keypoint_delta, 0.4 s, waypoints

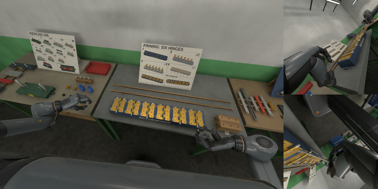R 274 536 173, -66 4 75, -62 53 -58, 0, tips 17 35 108, 24 53 109, 6 45 64, -13 42 57. L -329 582 350, 55 77 32, -67 64 -38, 15, tips 17 -24 108, 26 -68 109, 6 -44 75, -13 -40 67. Base. Head 6 54. Camera 676, 0 81 59, 100 0 0

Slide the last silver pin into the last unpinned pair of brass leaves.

R436514503458526457471542451t501507497i499493495m500500500r500499500 L500500500497503498503497502t500501501i500500500m500500500r500500500 B500500500 E501500
